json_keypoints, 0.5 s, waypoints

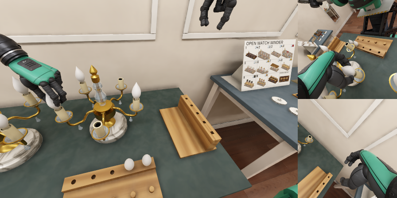R 537 -330 464, 1 1 -100, 98 20 1, 44, tips 15 17 124, 24 76 125, 6 76 125, -10 40 66, -21 39 60. L 518 203 246, 0 -3 -100, 47 88 -3, 28, tips 16 -25 124, 23 -69 125, 6 -68 125, -10 -41 57, -22 -42 51. Base. Head -14 32. Camera 155 -23 518, 73 -21 -65, -24 -97 4
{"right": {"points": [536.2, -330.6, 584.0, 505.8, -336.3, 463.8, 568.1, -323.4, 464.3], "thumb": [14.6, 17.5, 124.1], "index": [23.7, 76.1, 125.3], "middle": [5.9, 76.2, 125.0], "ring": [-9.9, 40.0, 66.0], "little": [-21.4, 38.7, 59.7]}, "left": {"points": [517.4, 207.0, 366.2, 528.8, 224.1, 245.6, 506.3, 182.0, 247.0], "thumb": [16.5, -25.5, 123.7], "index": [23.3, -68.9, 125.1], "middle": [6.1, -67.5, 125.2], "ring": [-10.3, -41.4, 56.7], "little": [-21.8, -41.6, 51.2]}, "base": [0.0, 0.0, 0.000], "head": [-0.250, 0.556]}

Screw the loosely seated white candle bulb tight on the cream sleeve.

{"right": {"points": [535.6, -330.1, 584.4, 504.9, -335.9, 464.2, 568.0, -323.0, 464.6], "thumb": [14.7, 17.3, 124.1], "index": [23.3, 76.9, 125.2], "middle": [5.9, 76.3, 125.0], "little": [-21.2, 38.7, 59.8]}, "left": {"points": [515.7, 207.5, 367.9, 528.2, 227.2, 247.5, 505.9, 181.8, 248.4], "thumb": [16.1, -23.6, 124.1], "index": [23.6, -70.7, 125.1], "middle": [6.0, -69.0, 125.4], "ring": [-10.3, -41.7, 56.5], "little": [-21.3, -41.2, 51.3]}, "base": [-0.1, -0.1, 0.000]}
